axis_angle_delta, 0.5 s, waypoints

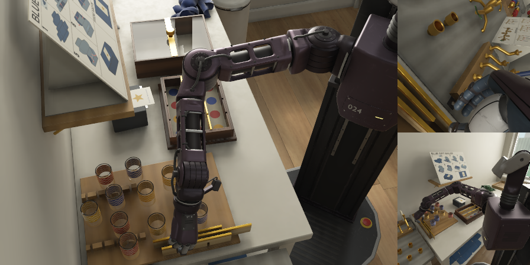R 579 -288 83, 8 -35 -94, 76 63 -17, 15, tips 12 25 104, 20 53 105, 5 54 105, -8 34 56, -18 33 50. Base. Camera 956 -32 1102, -54 -29 -79, -48 88 0

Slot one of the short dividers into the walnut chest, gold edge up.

position: -0.6 0.5 1.8; rotation: 1.00 -0.02 0.00 1.3; gripper: 1.6; thumb: 0.0 0.0 -0.1; index: 0.0 0.0 0.0; middle: 0.0 0.0 0.0; ring: 0.0 0.0 0.0; little: 0.0 0.0 0.0
base: 0.0 0.0 0.0
